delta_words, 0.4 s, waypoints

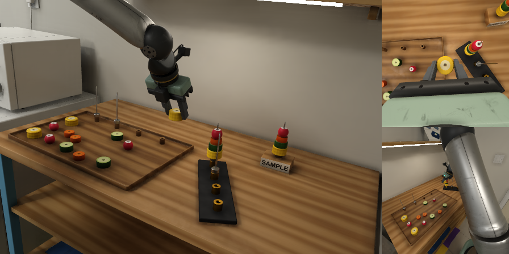R -15 287 849, 25 87 43, 86 0 -51, 41. Base. Camera 454, 3 36 93, 100 -8 0

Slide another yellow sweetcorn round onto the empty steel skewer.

R right 116 up 5 near 74 cw 6 close 10 B500500500
